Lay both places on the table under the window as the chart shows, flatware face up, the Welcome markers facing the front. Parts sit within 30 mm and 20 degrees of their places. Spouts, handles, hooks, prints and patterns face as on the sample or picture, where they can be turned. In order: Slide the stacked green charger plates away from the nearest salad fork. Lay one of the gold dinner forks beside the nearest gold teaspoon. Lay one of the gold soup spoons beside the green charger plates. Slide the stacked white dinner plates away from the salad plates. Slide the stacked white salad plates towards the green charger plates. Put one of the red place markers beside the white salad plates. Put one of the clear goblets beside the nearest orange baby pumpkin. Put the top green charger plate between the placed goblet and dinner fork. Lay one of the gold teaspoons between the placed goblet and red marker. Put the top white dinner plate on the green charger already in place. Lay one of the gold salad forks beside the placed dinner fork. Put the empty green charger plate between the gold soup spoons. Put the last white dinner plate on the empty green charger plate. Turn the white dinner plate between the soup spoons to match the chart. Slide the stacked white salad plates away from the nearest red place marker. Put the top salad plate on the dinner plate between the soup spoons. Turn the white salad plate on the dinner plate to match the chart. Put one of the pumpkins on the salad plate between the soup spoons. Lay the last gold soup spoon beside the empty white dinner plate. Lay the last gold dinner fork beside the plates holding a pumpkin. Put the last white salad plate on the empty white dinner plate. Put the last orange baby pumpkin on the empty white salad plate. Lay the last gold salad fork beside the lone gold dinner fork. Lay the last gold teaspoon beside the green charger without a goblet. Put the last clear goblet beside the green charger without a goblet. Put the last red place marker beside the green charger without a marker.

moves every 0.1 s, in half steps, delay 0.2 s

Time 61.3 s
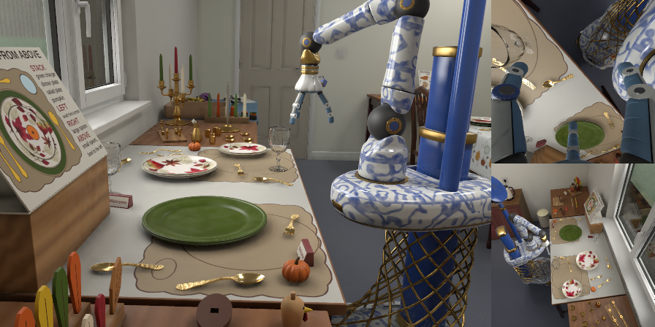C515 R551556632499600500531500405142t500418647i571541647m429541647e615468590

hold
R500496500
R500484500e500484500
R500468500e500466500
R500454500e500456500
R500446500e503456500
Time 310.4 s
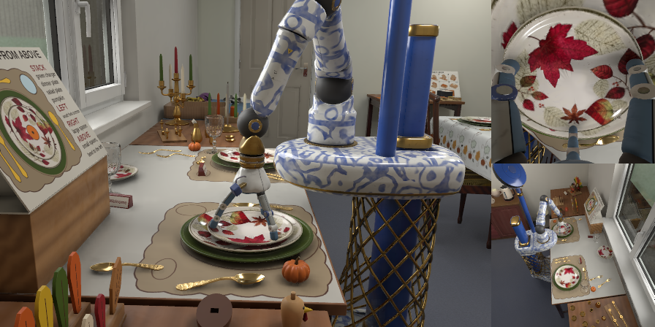C515 R502604508499600499438500578142t500409642i579545643m421545643e539470522

hold
hold
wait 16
R500504500500498500500e502504497
R500504500500492500500e500504497
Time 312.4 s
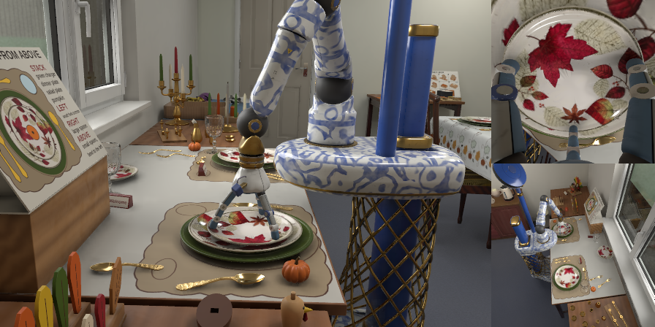C515 R502604508499600499437500577142t500409642i579545643m422546643e539470522

R500504500500482500500e494502501
R497504500500472500500
R497504500500464500500
R497504498500460500500
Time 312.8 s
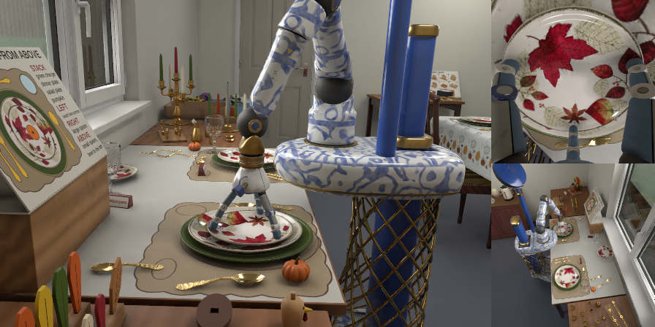C515 R501604508499600499428500570142t500409642i579544643m422546643e538470522

R497504498500460500500
R497504498500460500500
R497504500500460500500
R497504500500460500500
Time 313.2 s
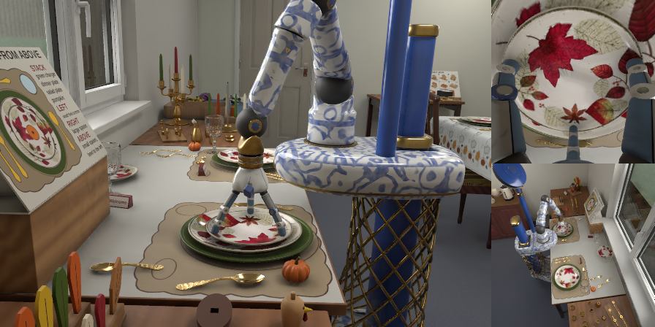C515 R501604508499600499412499547142t500409642i580544643m422546643e536470524

R496504499500462500500
R497504498500468500500
R498506499500476500500
R500510500500486500500
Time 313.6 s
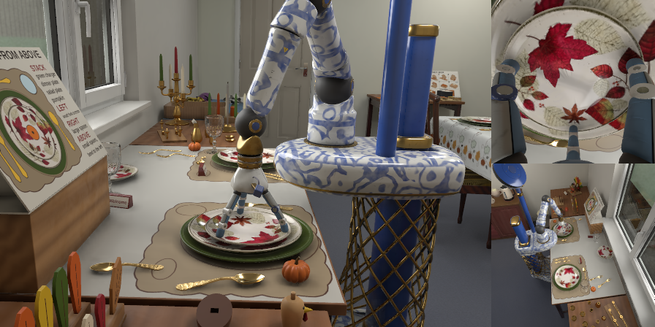C515 R500604508498600499402499521142t500409642i580544643m422546643e533469525

R500516500i499502499m498500498
R500516500500506500500i500503498m494502495
R502516501500518500500i501505497m494502495
R502516501500530500500i500505497m494503495
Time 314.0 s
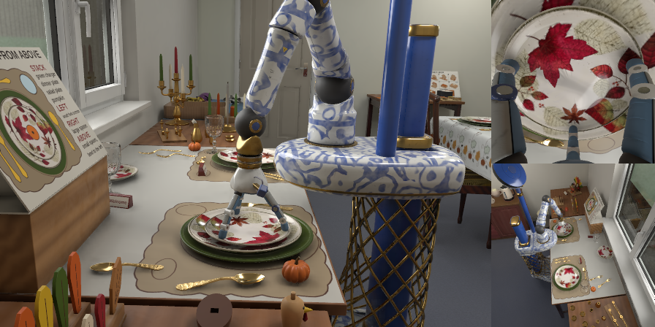C515 R500604508499600499402499521142t500408642i579545642m421545642e533469525

R502516501500536500500i501506498
R500514503503536500500m497504498
R500514503503536500500
R502514501502530501500
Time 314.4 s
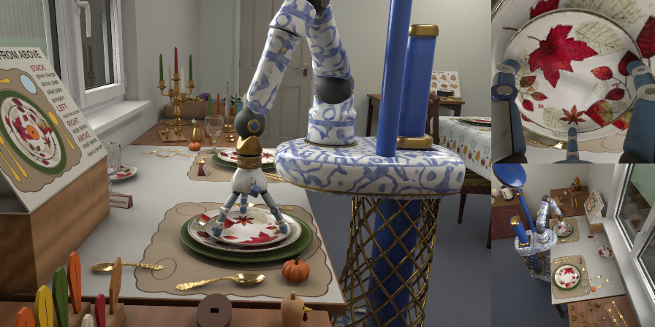C515 R500604508499600498409500541142t500410643i578547641m419546640e533470525

R502516501502520501500
R500516500502510501500
hold
hold
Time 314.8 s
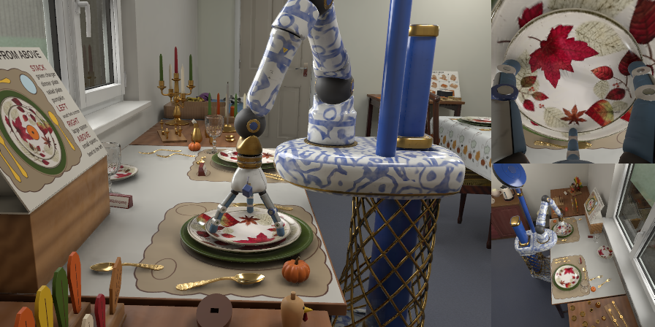C515 R500604508499600498416500555142t500410643i578549641m418547640e535470524

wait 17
R500514503
R502510501502498501500
R500506500502494501500
R497506500502486501500i502496501m504498503
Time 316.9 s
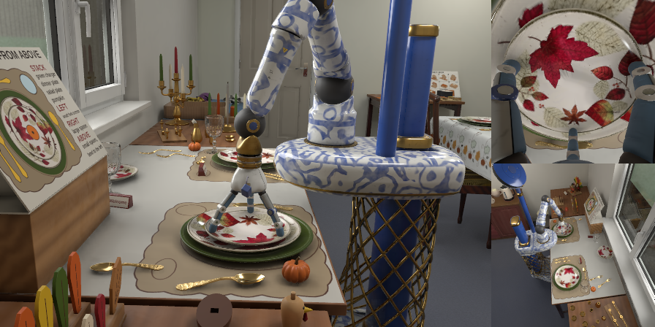C515 R500604508499600498416500555142t500410643i578549641m418547640e535470524

R494506501502478501500i503492502m507497505
R493506500502472501500i503490502m509496506
R491506499500466500500i503490502m510494507
R491506499498466499500i501494501m510493506
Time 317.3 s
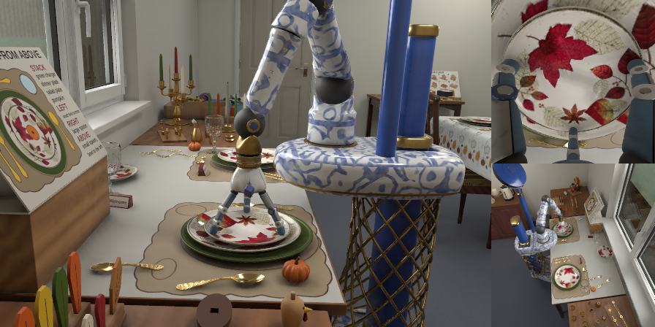C515 R499604508498600499410499543142t500408642i580543643m420547642e535470524

R491506499498470499500i499500499m507494504
R494506498498476499500
R496504499500484497500i497509498m492504494
R497500500500492497500i496512498m492505494
